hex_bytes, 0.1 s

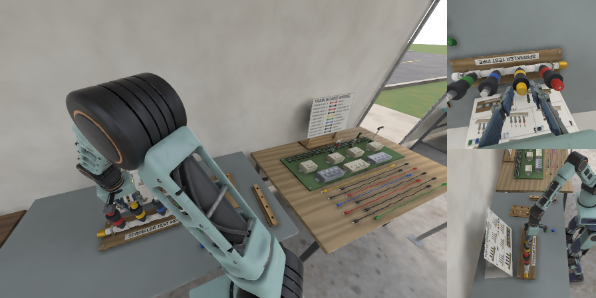R -382 569 347, -11 98 18, -87 -1 -49, 42. Base. Camera 755, 0 62 78, 100 0 0

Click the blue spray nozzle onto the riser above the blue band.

800800800800800800A7A800800800
